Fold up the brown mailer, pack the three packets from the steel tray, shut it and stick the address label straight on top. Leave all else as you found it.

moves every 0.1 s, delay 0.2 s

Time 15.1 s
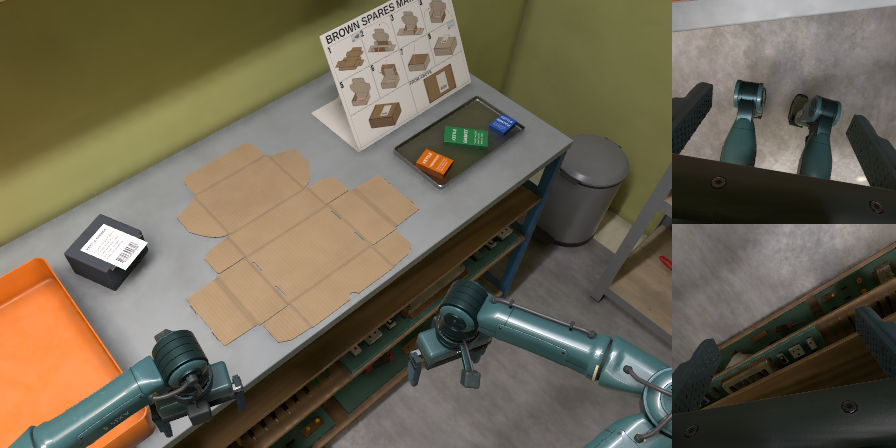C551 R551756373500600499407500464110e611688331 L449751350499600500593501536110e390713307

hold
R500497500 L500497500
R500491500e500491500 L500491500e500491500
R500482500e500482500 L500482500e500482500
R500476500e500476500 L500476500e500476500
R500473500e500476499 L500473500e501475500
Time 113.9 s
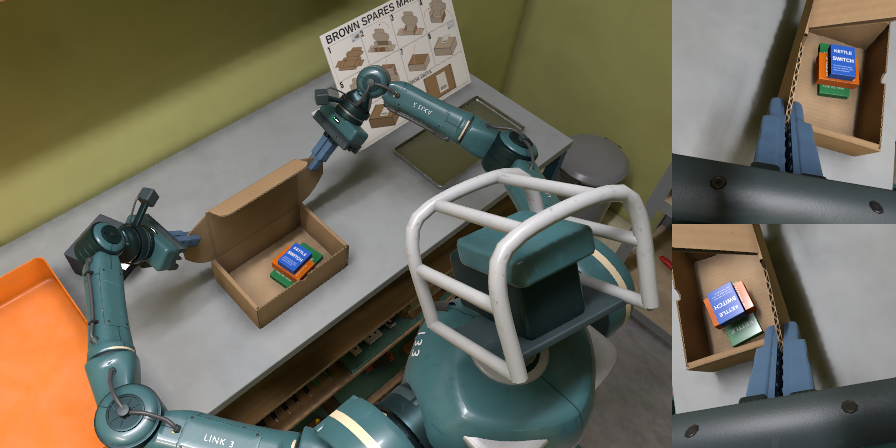C551 R491738478442574465447499585002e586713464 L437738431548567557575502434002e435704331

R503499491499530500500 L509501495499469499500
R502499491499528500500 L509502496499472499500e501475481
R500499492499525500500 L508502498499476499500e503471492
R500500493498523500500 L508502499499477499500
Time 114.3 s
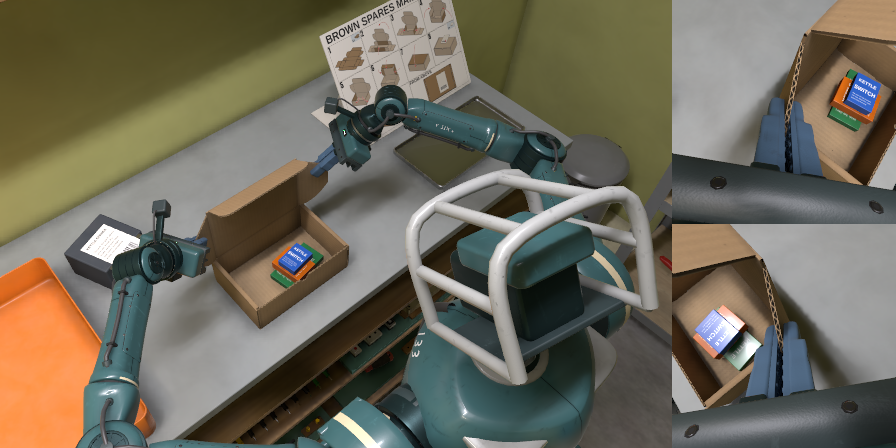C551 R493738474433573490485499599002e600714464 L440738430521566572596502471002e433698316

R499500492498522500500 L508503499498478499500e503483503
R498500492498522500500 L509503500498478498500e501496508
R497500492498522500500 L508504500498478498500e499508512
R496501492498525500500 L509504502498475498500e498513518
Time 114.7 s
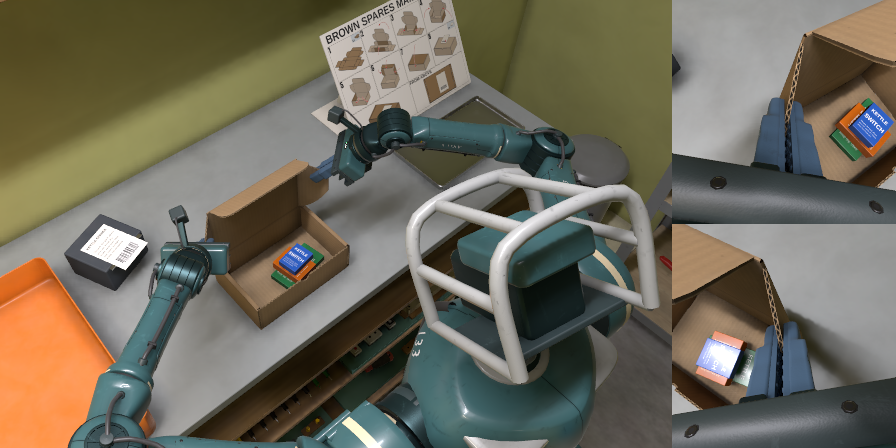C551 R493738471433573513519499598002e603712464 L443737429496565576600502503002e435688314

R495501491498529500500 L509505503498471498500
R494501490497530500500 L509505504499470498500
R493502491497528500500 L509505505499472498500
R493502492497524500500 L508505505499476498500
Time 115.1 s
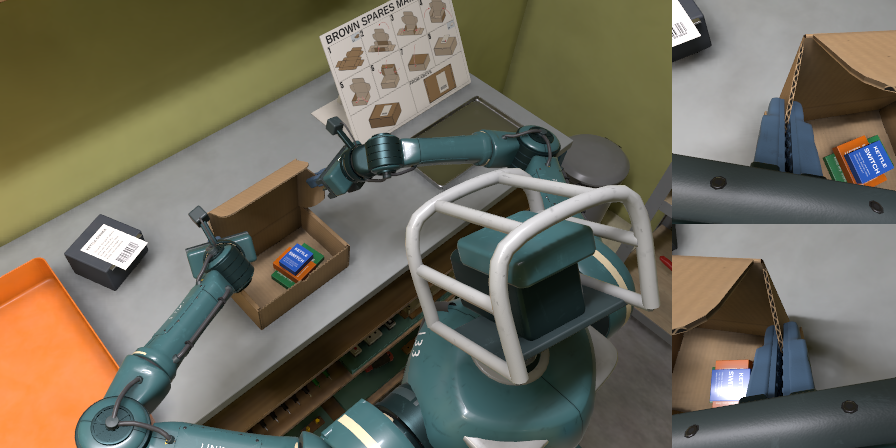C551 R492738468443572538555499584002e596711465 L446737430468565569591501541002e434691321

R493502493497520500540 L507506505499479497500
R495503493497505500540 L505506504499486497500
R498504491499485500538e516501503
R501504492501472501500e532500505 L502506501498499498500
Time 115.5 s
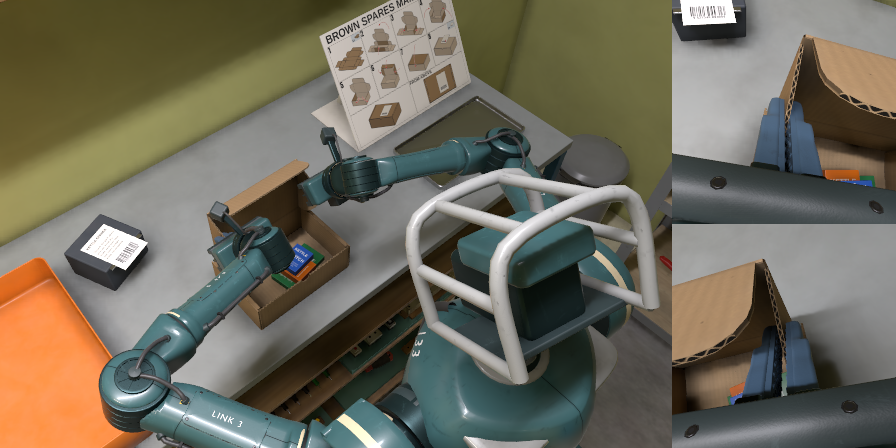C551 R489738466457572555579500561011e582711463 L449737431446564555572500570002e438690337

R501503492502469502500
R500502494502468504500
R501501495502467505500
R502501496502466505500
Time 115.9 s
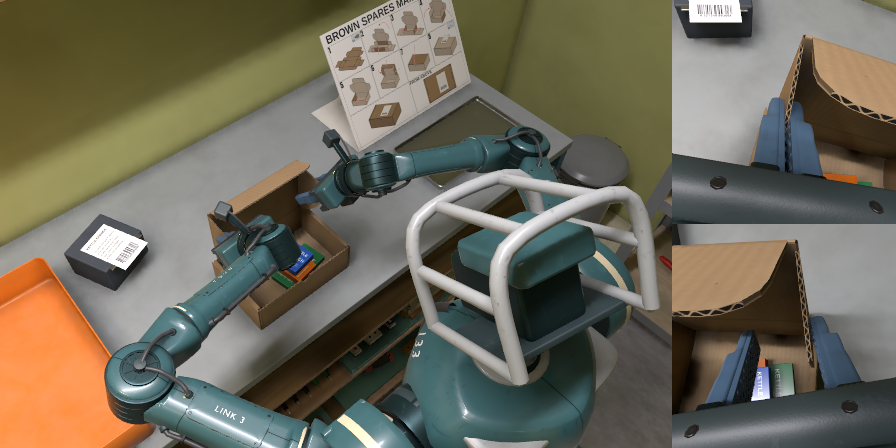C551 R490739462439571536551500586044e592711464 L449737431445563554570500572002e439690339

R502501497502465505500
R502501498501466506500
R502501499501467507500
R502501498500468507500
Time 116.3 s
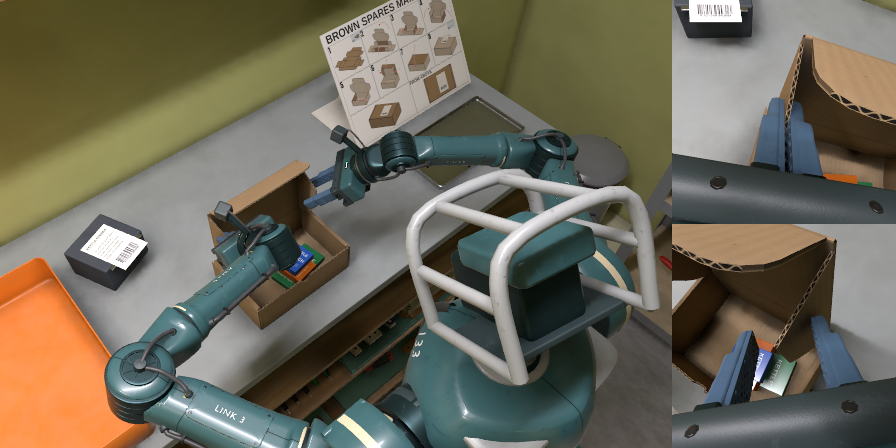C551 R491739461424565503505501600044e605713464 L449737431445563554570500572002e439690340

R503501497499469507500
R503501496498470506500
R503502496498470505500
R504503495498475504500 L503507499500500499500
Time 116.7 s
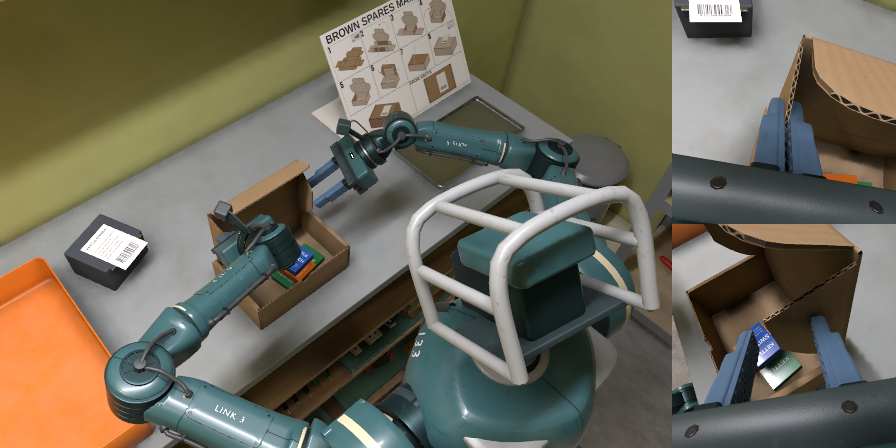C551 R492739460424557468462501592044e607718463 L449737431445564554570500572002e439690340

R506505492499485502500 L506510495505500503500e499503499
R508507488 L509513491510500508500e497510498
R511510485500497500500 L511517488514501511500e498518501
R512514484500497500500 L512520486516500513500
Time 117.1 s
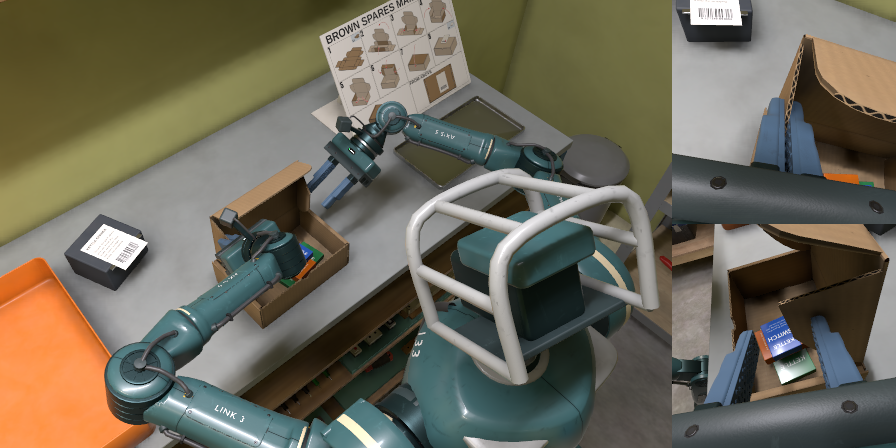C551 R495740458433552447437500578044e601722463 L450738430441557558570499572002e439691339

R513517484500497499500 L512523486517500515500
R511519485500497499500 L511525487518499515500
R510519487500497500500 L510525489518500514500
R508519490500497500500 L508524491516500513500
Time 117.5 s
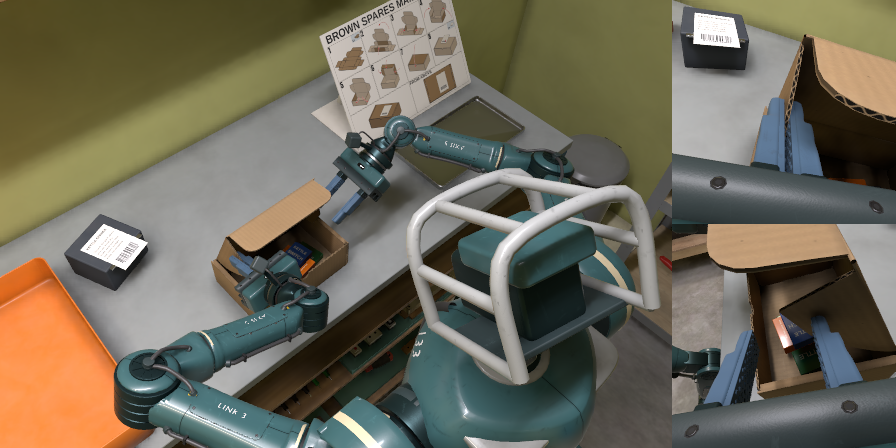C551 R500746452435552445435500576044e606724462 L456743424432524569571497571003e439700341

R507517493500498500500 L506522494513500510500e508539506
R509510503499499499540 L504517496509500507500e505533499
R517500521497501498540 L502511498
R516495536493505495540
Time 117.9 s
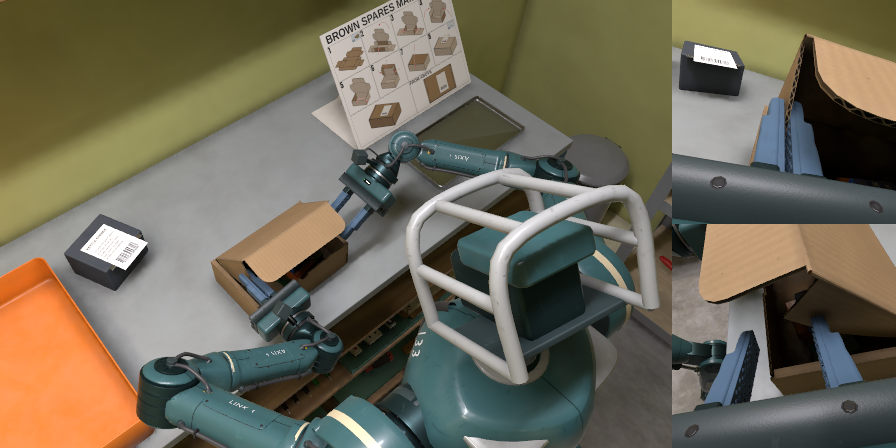C551 R504753448437552443433500574044e610727460 L459751420430493571572494569003e442715347

R502497539485511489537
R486500534479515485500
R480502531477516483500
R479503532477517482500
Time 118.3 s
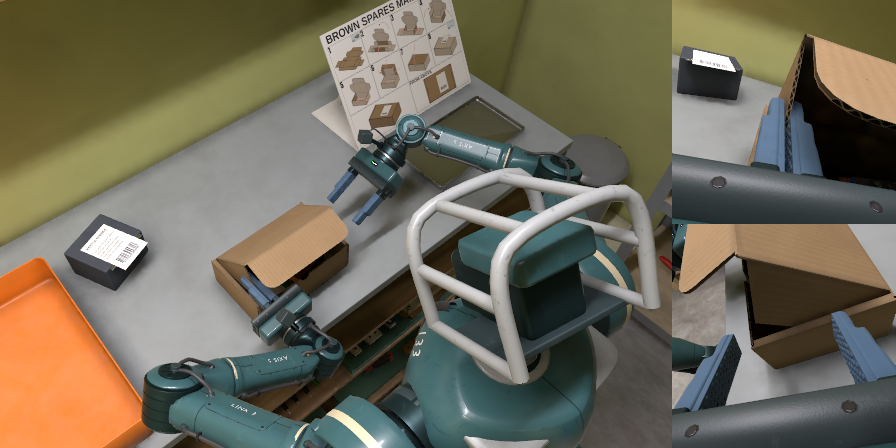C551 R507752461436550441442519579080e610726461 L460752420431489572572494569003e442719346

R479503531477517482500
R475503525478517483500
R468503514480515485500
R459504496485511489500
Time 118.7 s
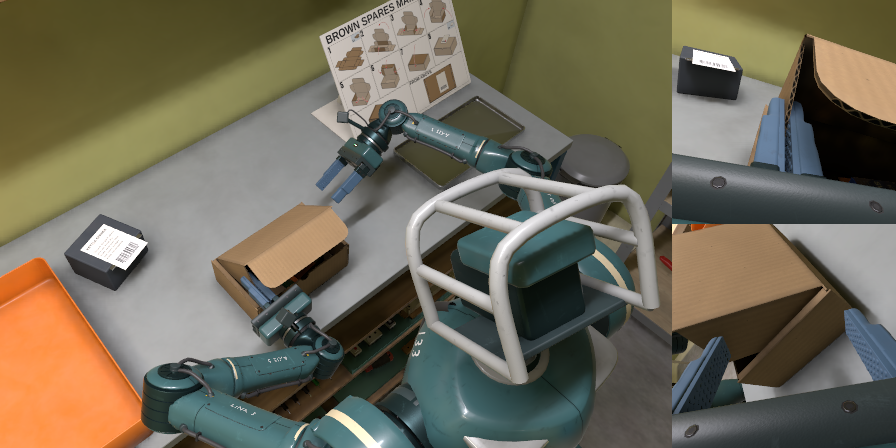C551 R498753474435547441471557577094e596725462 L460752420431489572572494569002e442719346

R454503475493506494500
R461505465
R481507469
R497509480
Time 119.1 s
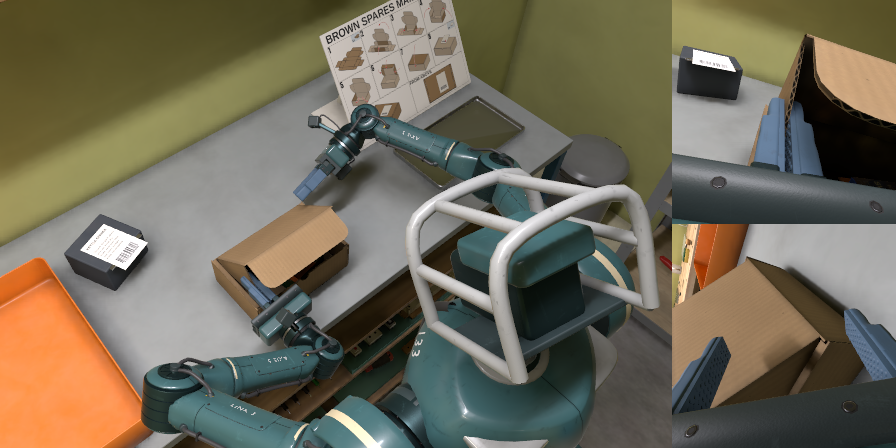C551 R481754470433546441490572569094e581724460 L460752420431489572572494569002e442719346

hold
R501501498500500501500
R500501499
hold
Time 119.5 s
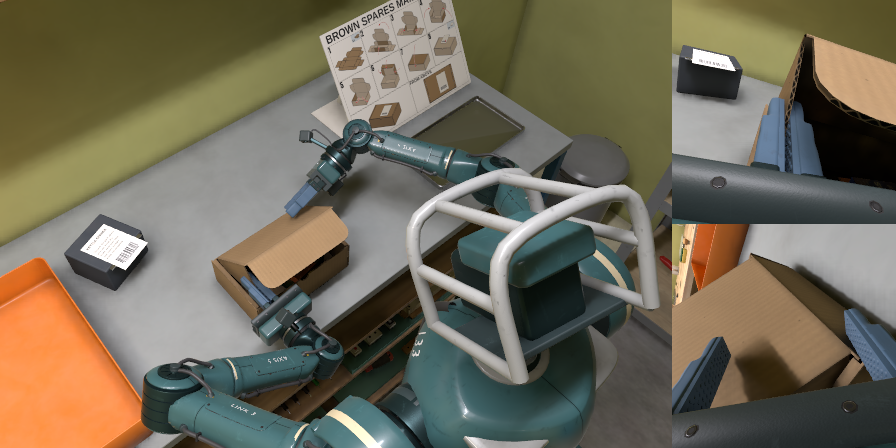C551 R479756463433546442490571569094e582727460 L460752420431490572572493569002e442719346

L500500500500500500500
hold
hold
hold
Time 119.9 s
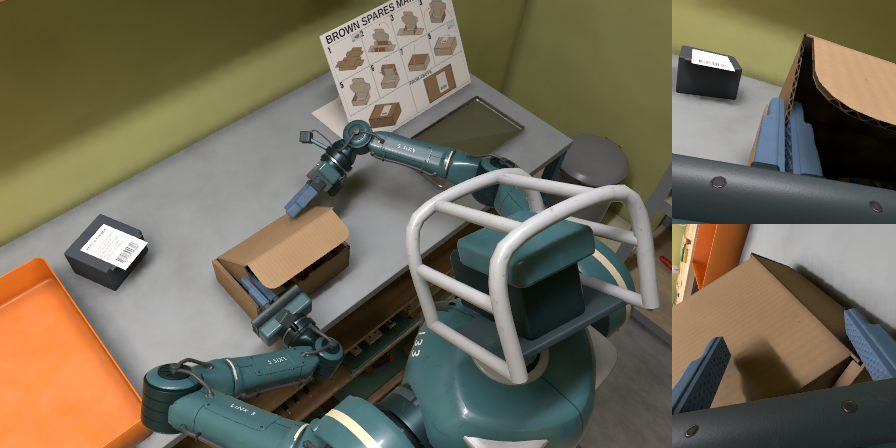C551 R479756463433546442489572569094e582727460 L460752420432489572573493568002e442719346

L499500500500499500522
hold
hold
hold
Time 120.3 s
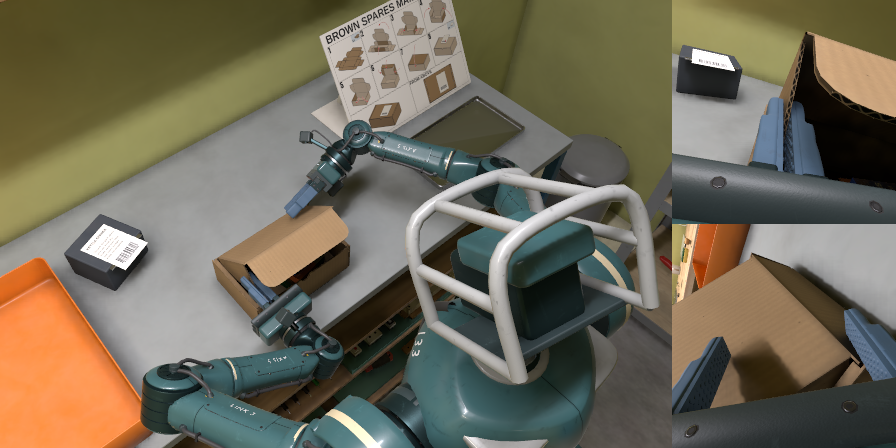C551 R479756463433546442489572569094e582727460 L460752420431490572572494569009e442719346

hold
L505503495499500499500
L512505486e501514494
L519506479499500499500e502524489
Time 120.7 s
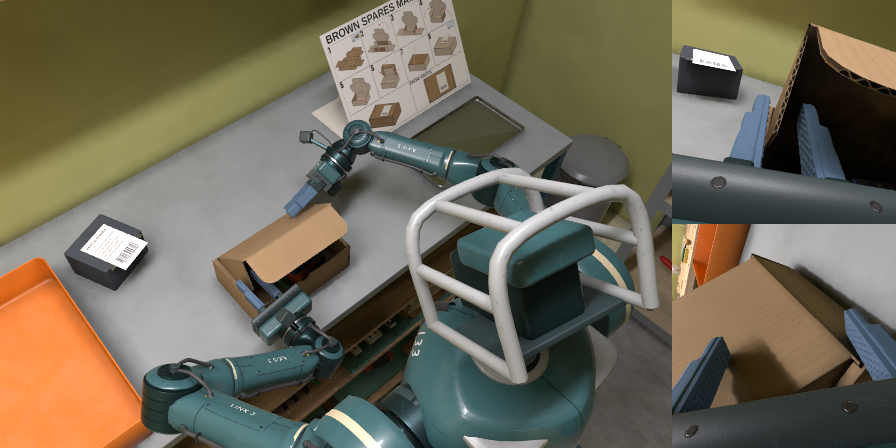C551 R479756463433546442489572569094e582727460 L460752420431490572572493569024e442719346

L523505476e504531486
L515502475e502526481
L501499475e496516473
L482496482495503498500e485498455
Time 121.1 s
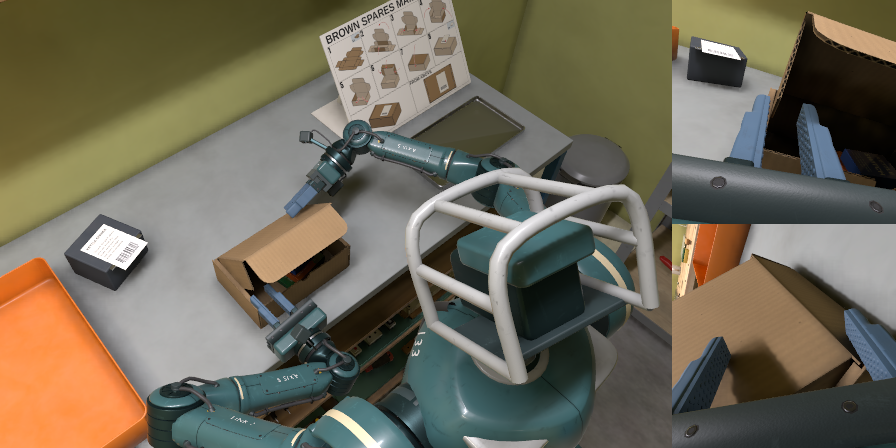C551 R479756463433546442489572569094e582727460 L468754411431492572572493569024e443728342

L467494492487509495500e478478436
L456491500481514493500e477455426
L453490502478517492500
L463484504478517491500
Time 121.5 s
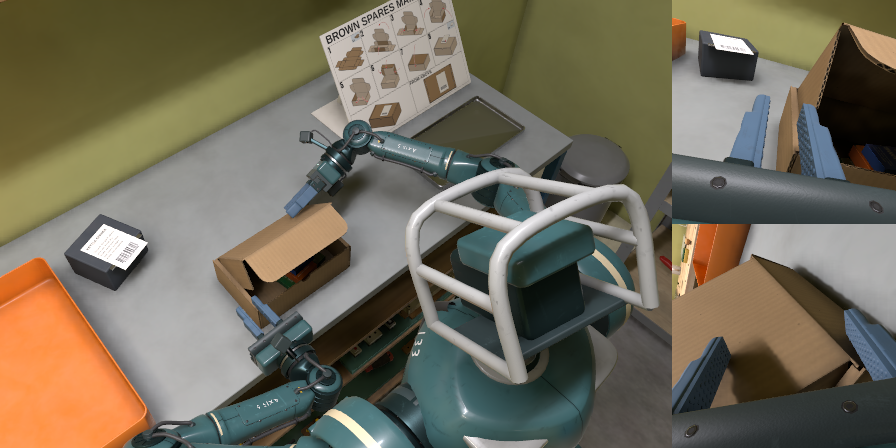C551 R479756463433546442489572569094e582727460 L459752405436504577577498564024e438728325

L482477507479515491500
L498471510480515491476
L514469510480515492500
L527467508481514492500e502455507
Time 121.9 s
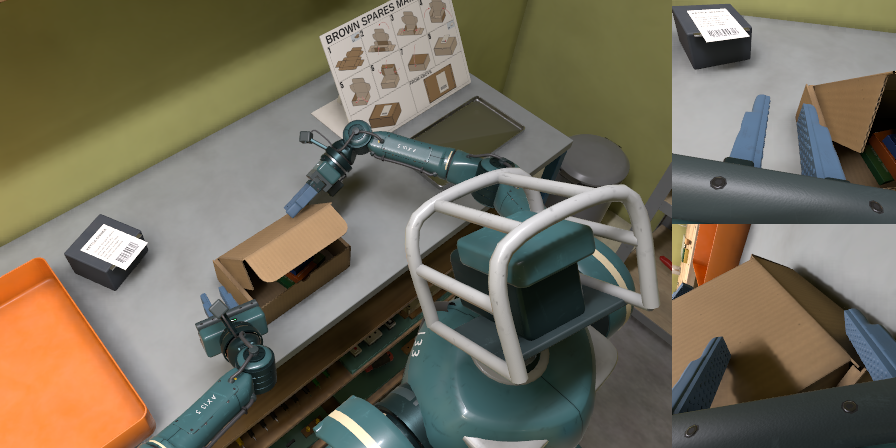C551 R479756463433546442489572569094e582727460 L447745408457536583590505544024e434706300

L538469506480514492500e504452517
L544470504479514492500
L551474506480514492500
L555482514485511493500
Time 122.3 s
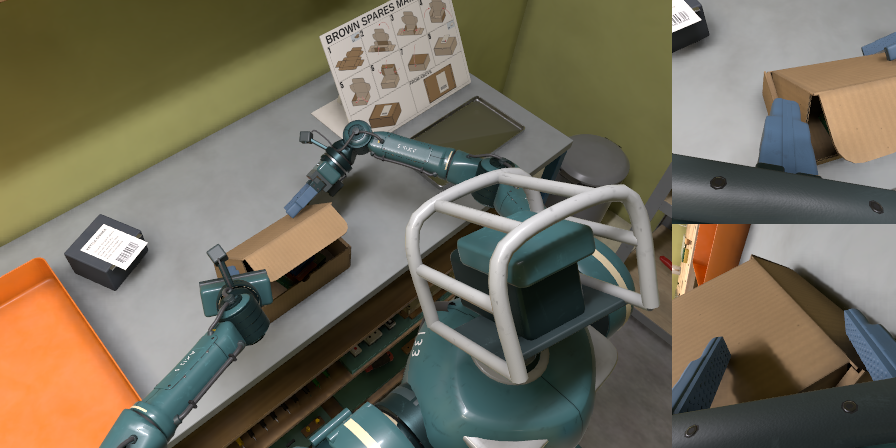C551 R479756463433546442489572569094e582727460 L458732411479562576597504524000e435688302

L556492524490507495500e512471555
L555501531e517476562
L551507533498501499500e520484562
L544515531e519495557
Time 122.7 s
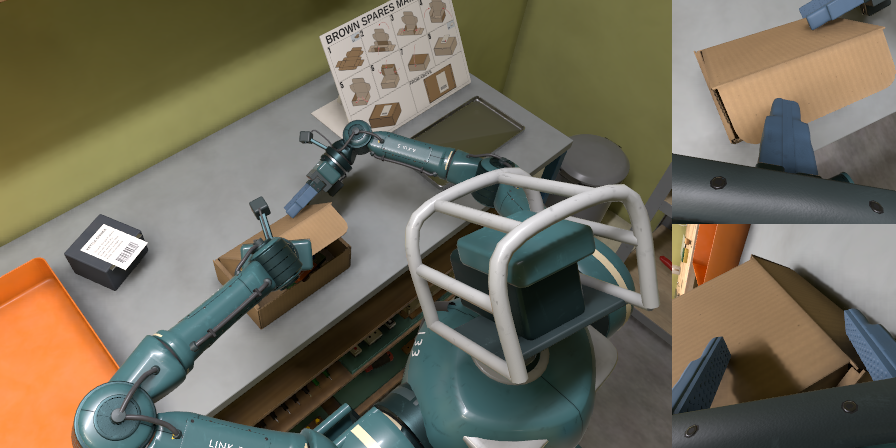C551 R479756463433546442489572569094e582727460 L480725418494576564600500510000e439673319

L532517524e516502544
L517512513e508503523
hold
hold
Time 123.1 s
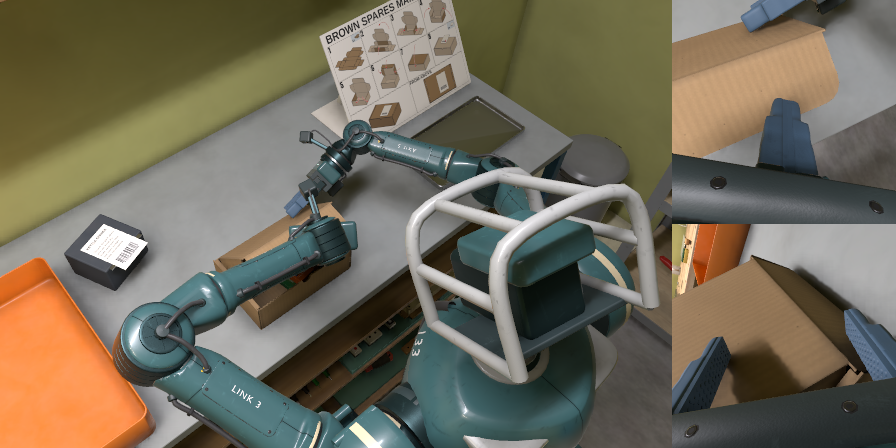C551 R479756463433546442489572569094e582727460 L496730430494577563600500510000e447669342

hold
hold
L500516500
L500530500
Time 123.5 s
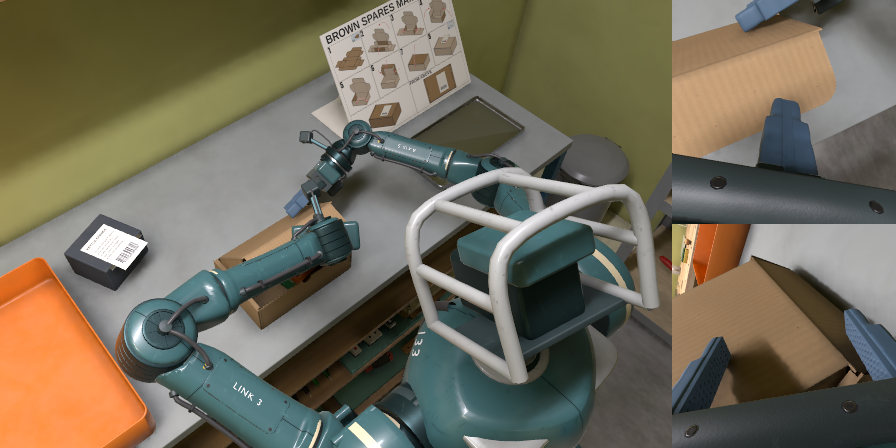C551 R479756463433546442489572569094e582727460 L497731430494577564600499510000e448670344

L499531502
L497521503
L496517504
L496518504
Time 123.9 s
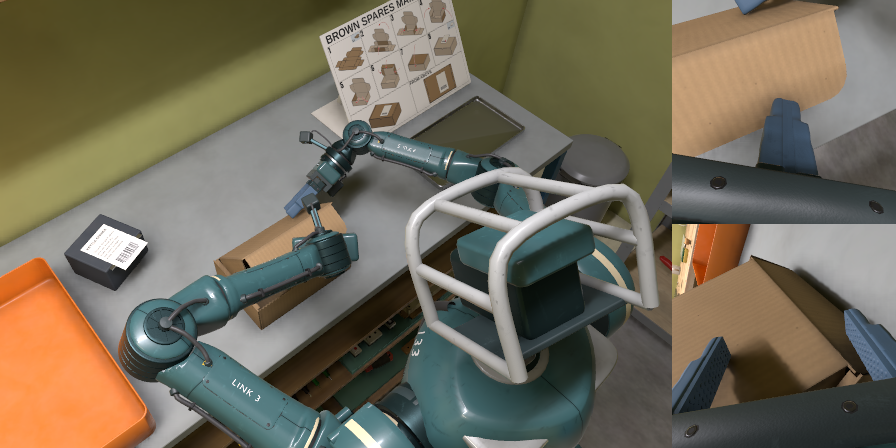C551 R479757463433546442489572569094e582727460 L496740430494577564600499510000e447675347

L496518504e501508506
L496517505
L494513507
L491509509
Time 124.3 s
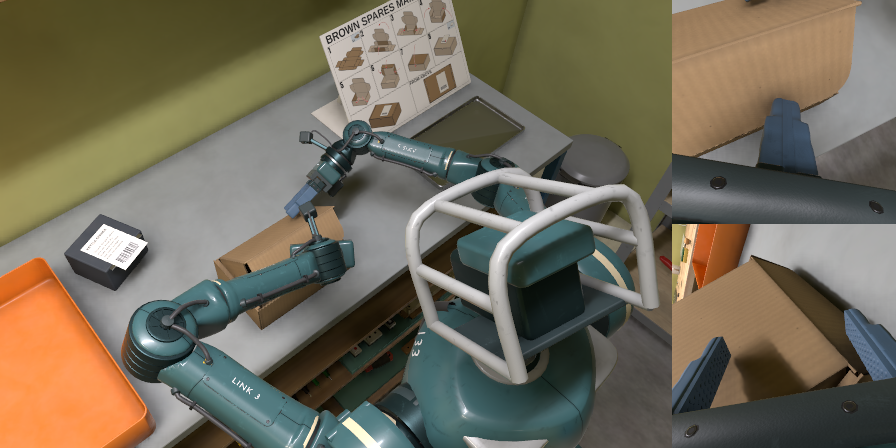C551 R479756463433546442489572569094e582727460 L495747432495577564600499509000e446679349

R500501500501500500500 L491506510
R501501500501499501500 L491504510
R501502499502499501500 L492502510
R501502498502498502500 L492501509
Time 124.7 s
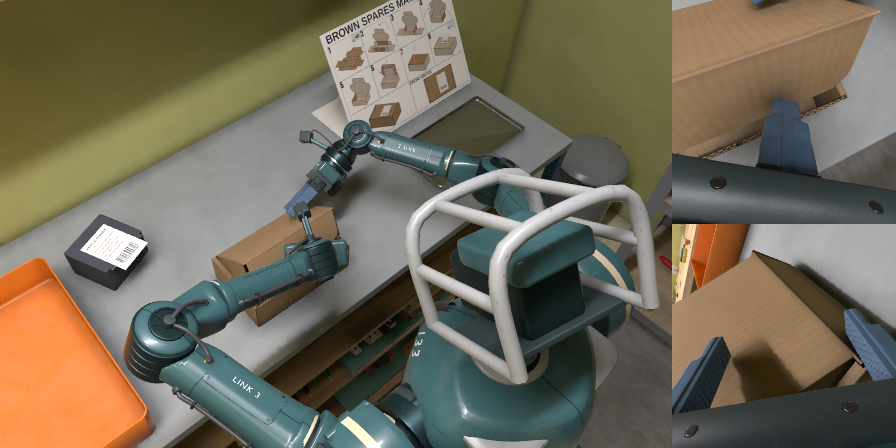C551 R479756463433546442489571570094e582727460 L492751435494577564600499509000e446682350

R501503497504497503500 L496504505
R501506496505496504500 L500507500
R501508495507495505500 L503508497
R502509495507495505500 L503508497
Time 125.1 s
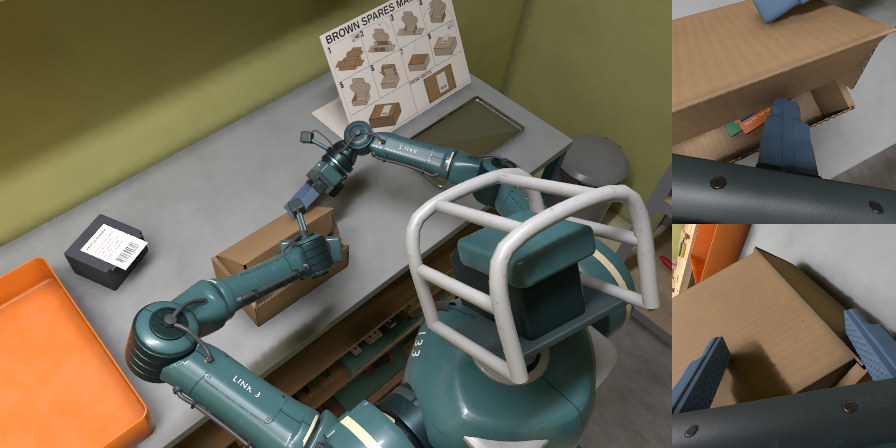C551 R479757462432546442484567572094e583727460 L490752437495577564600499509000e446683350

R502509495507495505500 L503508497
R502510496507496504500 L503507497
R502511496507496503500 L504507497e500504502
R502512496506496503500 L504507496e501502502
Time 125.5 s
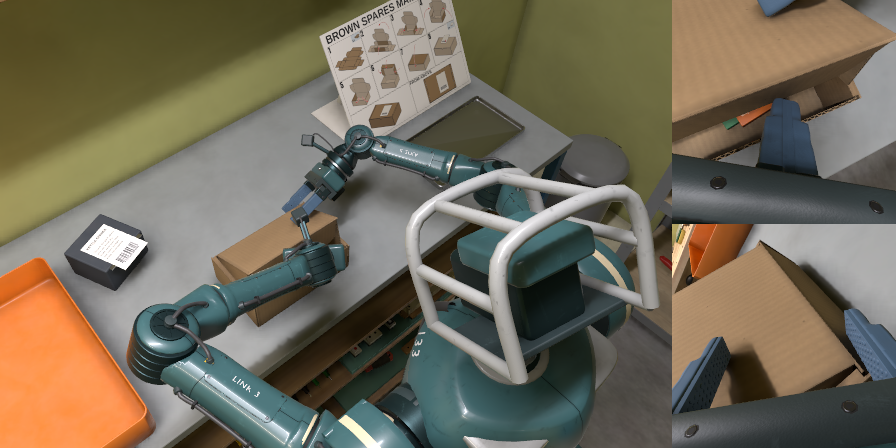C551 R480758461432545442475560576095e584729459 L491757436495577563600499509000e445686351

R502512496506496503500 L505506495
R501512497506496503500 L506502494
R501511497506497502500 L506500494
R501512497505497502500 L506499494
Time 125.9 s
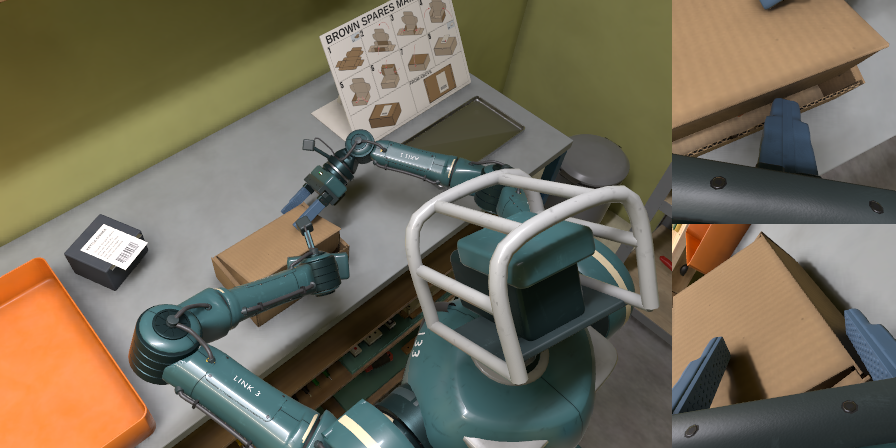C551 R480760460432545442469554578095e584731459 L493760433495577563600499509000e445688352

R501513497505497502500 L508496491
R501512498504498502500 L513494485
R501511499504498502500 L515492483
R500511499 L514492484
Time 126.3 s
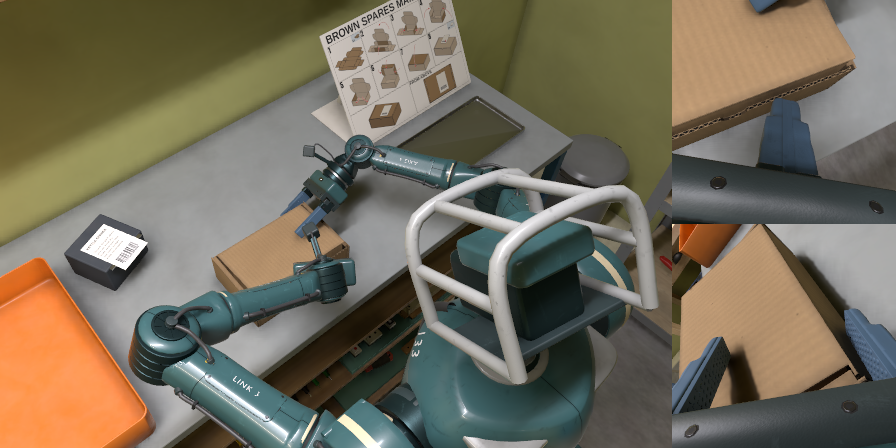C551 R480764459433545442464549580094e584732458 L497759430494577564600499509000e445688352

R500512499502499501500 L509495490
R500511499502499501500
hold
R501511499
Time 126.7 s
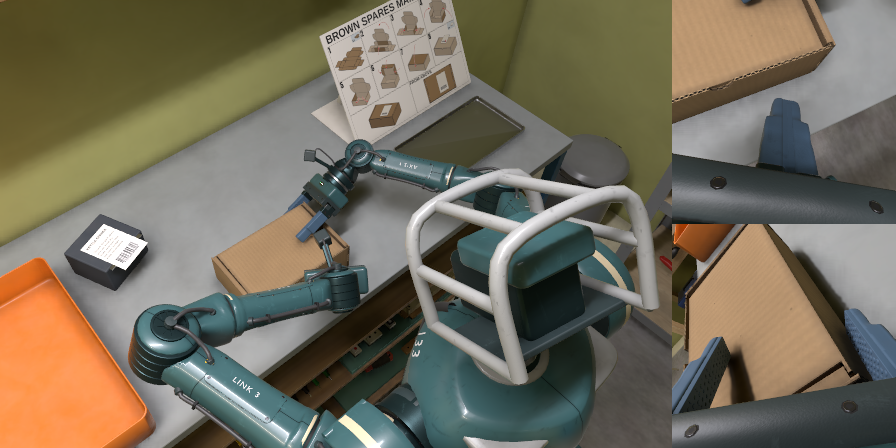C551 R480766459432545442461546580095e584734458 L501756424494577564600499510000e445687351

hold
hold
R500492500 L484492491499503510540e501481492
R500473502504499499460 L468482481497506521540
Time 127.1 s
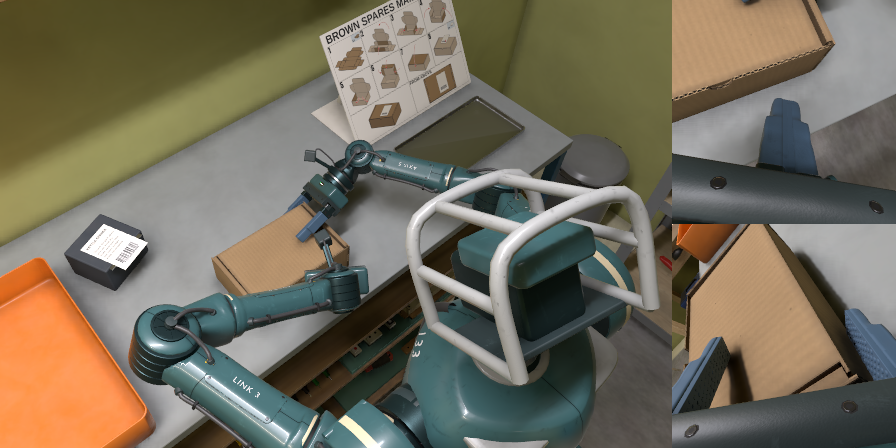C551 R480767459432544441461546579095e583734457 L501757424494577564600499509000e445687352

R503453505509497501460 L455476476497508527540
R510451505514493503460 L449477477496508528540e498468468
R517461505520489504460 L441483485496507527538e497475467
R523474504524487505460 L438489495497507524500e496485469
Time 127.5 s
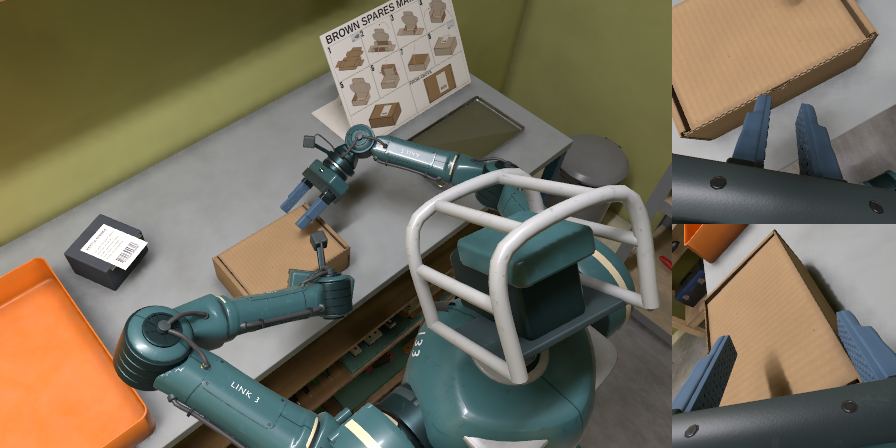C551 R481754460434549443458540582078e585729460 L488750417478575563596528500027e445677345

R525482503526486505460 L436496503497506520500e489505471
R523485503524487505460 L436500509498504517500e483522474
R515491502516491503460 L436504511498504515500e483530477
R506497501506496501462 L437505512498504514500e486528480
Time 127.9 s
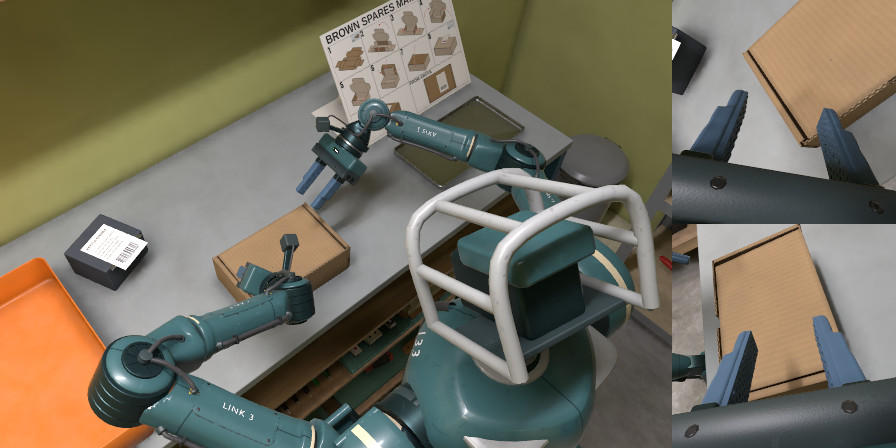C551 R491744462440563450441508581042e592720463 L462746415461568562582557489060e442671331

L437504513498504514500e490524484
L437504513499504514500e493522489
L437504513499504515500e495517494
L439504512499504514500e495519495
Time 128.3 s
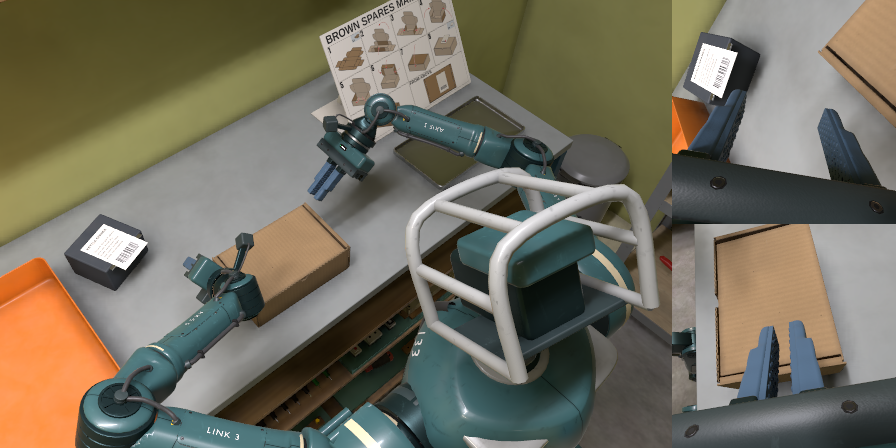C551 R493742462442566453437500577006e595717464 L436748421452561563568571483060e437682323

L443503511499503513500e496518498
L451503510499503511500e498513502
L471501507500502507500e500504505
Le500501502
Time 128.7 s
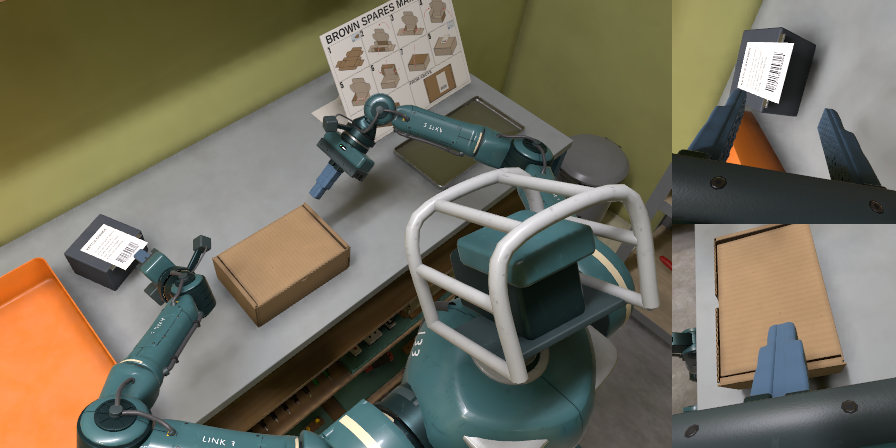C551 R493742462442566452437500577000e595717464 L411750425444552564552583478060e435690321

hold
hold
hold
hold
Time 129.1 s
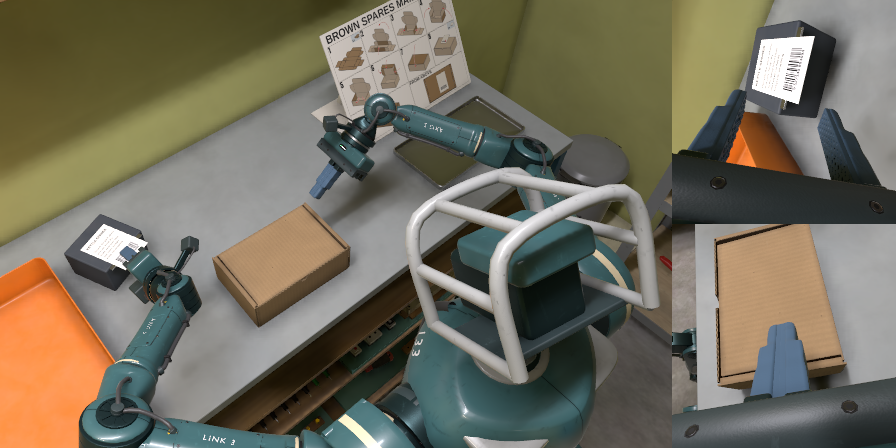C551 R493742462442566452437500577000e595717464 L407750426443550565548585477060e434691322

L501500501
hold
L500500501
hold
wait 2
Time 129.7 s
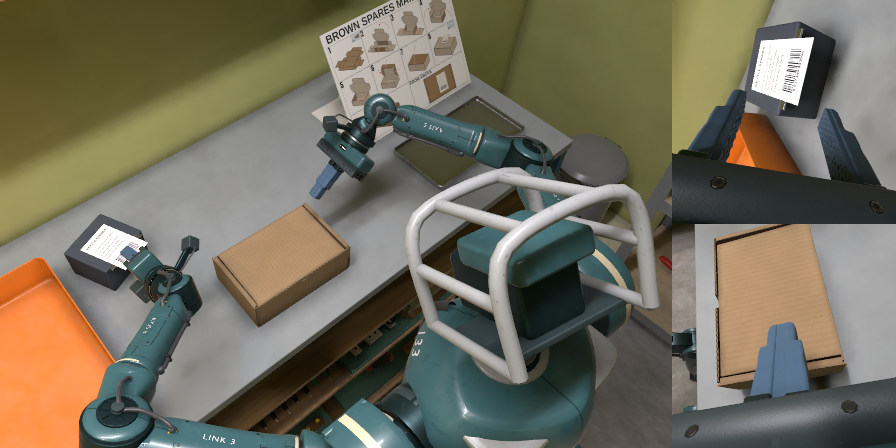C551 R493742462442566452437500577000e595717464 L407750427443550565548585477060e435691322

L499512510503500508470
L498524520507500516500
L497533525509500519500
L495529524510500519478
L491521521507500514500
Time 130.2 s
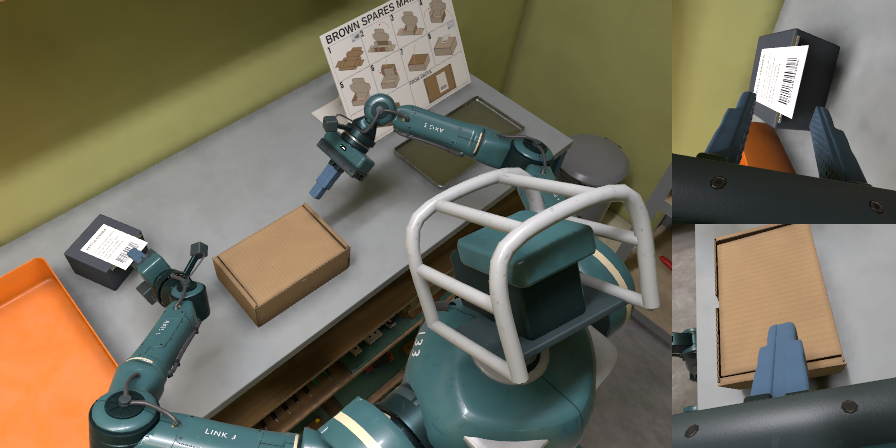C551 R493742462442566452437500577000e595717464 L406756432437538568536592482041e434698327

L485513517504500508500
L480505513e505509513
L481503510501500501476e504504510
L488500506e503500507
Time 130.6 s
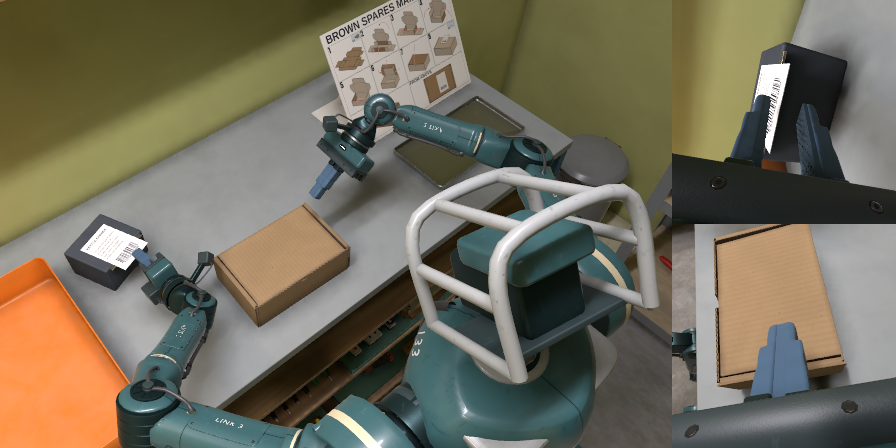C551 R493742462442566452437500577000e595717464 L401764440432521571520598490024e437712337

L496500502
hold
hold
hold
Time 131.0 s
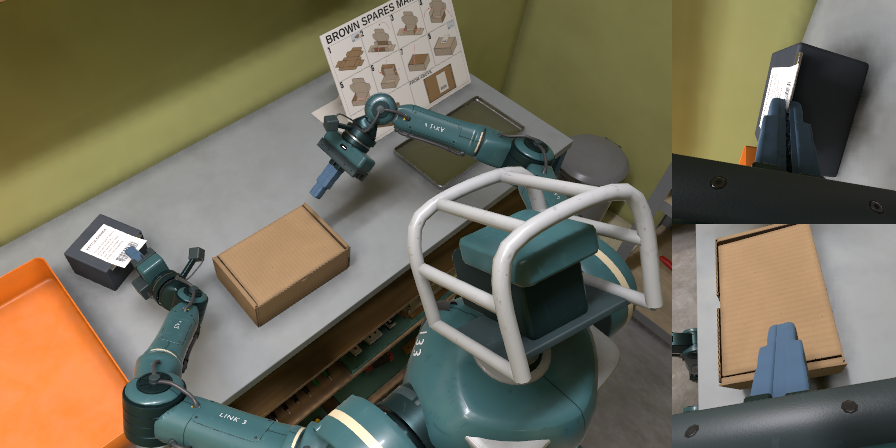C551 R493742462442566453437500577000e595717464 L397762442432518571517598492000e439712340

hold
hold
L501499499
L504489498
L511476495
